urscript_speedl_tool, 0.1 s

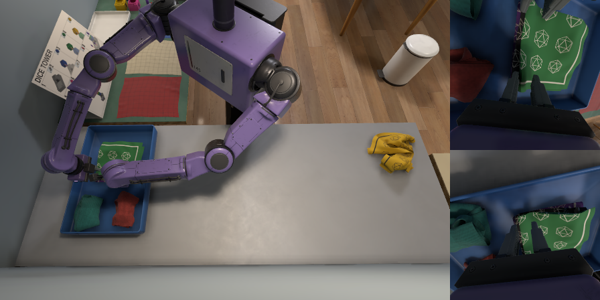R -543 917 317, 3 99 12, 0 -12 99, 28. L -413 918 316, -25 92 30, 4 -31 95, 28. Base. Camera 1757, -1 91 42, 100 1 0

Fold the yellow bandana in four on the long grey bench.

speedl(in_tool([0.004, -0.043, -0.068, 0.28, -0.05, -0.01]), a=5) # right
rq_move(172) # right
speedl(in_tool([0.012, -0.025, -0.076, 0.44, -0.04, 0.00]), a=5) # left
rq_move(172) # left
set_base([0.000, 0.000, 0.00])
